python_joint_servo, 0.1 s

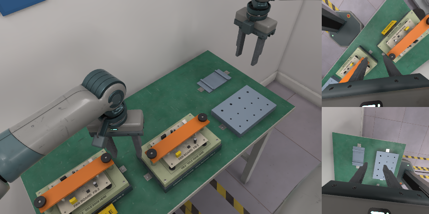R joints 107 57 -99 109 -80 92 -42, 561 -335 202, 0 0 -100, -100 -7 0, 60. L joints 108 48 -99 126 102 -87 -138, 480 217 196, 0 0 -100, 57 82 0, 60. Torso joints 659. Base. Camera 106 295 819, 56 -31 -77, -56 -83 -7
right.servo_j([1.866, 0.987, -1.727, 1.899, -1.389, 1.602, -0.740])
right.gripper.move(0.060)
left.servo_j([1.892, 0.843, -1.724, 2.201, 1.788, -1.513, -2.413])
left.gripper.move(0.060)
torso.move(0.659)
base.move(0.000, 0.000, 0.000)

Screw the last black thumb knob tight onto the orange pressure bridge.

right.servo_j([1.866, 0.987, -1.727, 1.898, -1.390, 1.602, -0.740])
left.servo_j([1.900, 0.898, -1.717, 2.188, 1.796, -1.539, -2.477])
